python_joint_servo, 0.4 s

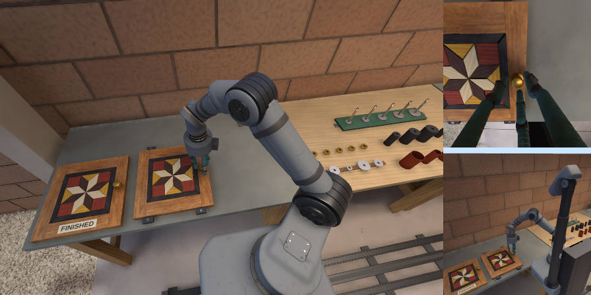R joints 47 -88 45 92 -13 50 166, 474 158 54, -1 0 -100, 67 -74 0, 42. Torso joints 781. Base. Head -10 52. Camera 14 156 767, 61 -11 -79, -17 -99 0
arm.servo_j([0.816, -1.541, 0.782, 1.613, -0.226, 0.875, 2.896])
arm.gripper.move(0.042)
torso.move(0.781)
base.move(0.000, 0.000, 0.000)
head.move(-0.173, 0.908)

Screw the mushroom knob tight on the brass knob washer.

arm.servo_j([0.810, -1.534, 0.761, 1.614, -0.232, 0.897, 2.888])
head.move(-0.175, 0.907)
